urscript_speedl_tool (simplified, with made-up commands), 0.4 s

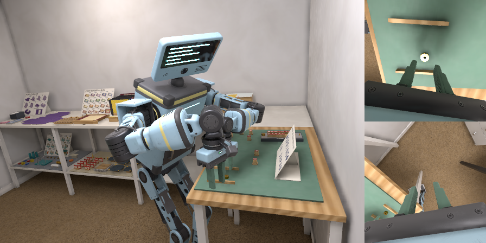R 62 419 702, 0 100 0, -74 1 -67, 36. L 140 561 1065, -1 100 0, 86 0 -50, 37. Base. Camera 633, -3 29 96, 99 11 0

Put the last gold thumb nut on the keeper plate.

right: speedl(in_tool([0.000, 0.000, 0.000, 0.00, 0.00, 0.00]), a=5)
right: rq_move(172)
left: speedl(in_tool([0.008, -0.004, 0.098, 0.00, 0.01, 0.43]), a=5)
left: rq_move(168)
set_base([0.000, 0.000, 0.000])
